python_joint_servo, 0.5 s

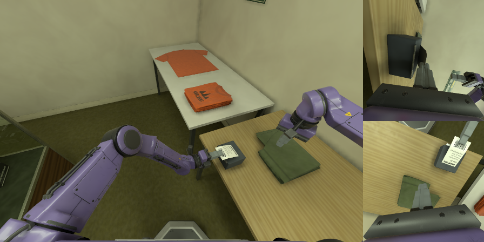R joints 133 85 53 114 57 116 -149, 426 -400 282, -1 0 -100, 66 75 -1, 0. L joints 87 -11 31 78 -77 62 -115, 472 -200 104, 34 -94 -9, 3 -8 100, 0. Torso joints 827. Base. Head 0 48. Camera 129 0 741, 67 0 -74, 0 -100 0
right.servo_j([2.317, 1.476, 0.932, 1.992, 0.998, 2.022, -2.594])
right.gripper.move(0.000)
left.servo_j([1.511, -0.187, 0.546, 1.355, -1.349, 1.083, -2.016])
left.gripper.move(0.000)
torso.move(0.827)
base.move(0.000, 0.000, 0.000)
head.move(0.002, 0.839)

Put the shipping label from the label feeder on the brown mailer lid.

left.servo_j([1.678, -0.154, 0.587, 1.523, -1.249, 1.027, -2.029])
